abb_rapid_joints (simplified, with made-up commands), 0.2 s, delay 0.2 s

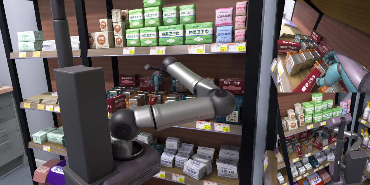R joints 41 81 112 108 -82 50 20, 487 263 1035, 6 38 -92, 54 77 35, 66, tips 15 6 124, 21 87 126, 4 87 126, -13 88 122, -27 90 109. Torso joints 606. Base. Camera -391 -607 1330, 64 73 -25, 74 -67 -7
MoveAbsJ [41.1,80.8,112.5,108.5,-82.1,50.1,20.3], v10, fine, tool0;
g_MoveTo 65.6;
Set_thumb [15.0,6.2,124.3];
Set_index [21.3,86.6,125.6];
Set_middle [4.2,87.1,125.6];
Set_ring [-12.8,87.8,121.7];
Set_little [-27.3,89.9,109.0];
Set_torso [606.3];
Set_base [0.0,0.0,0.0];

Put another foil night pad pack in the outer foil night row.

MoveAbsJ [51.1,74.3,110.9,108.5,-89.7,54.5,31.4], v300, fine, tool0;
g_MoveTo 65.2;
Set_thumb [15.3,6.5,124.0];
Set_index [21.3,86.8,125.6];
Set_middle [4.3,87.2,125.6];
Set_ring [-12.7,88.0,121.7];
Set_little [-27.5,90.1,109.0];
Set_base [0.0,-0.1,0.0];
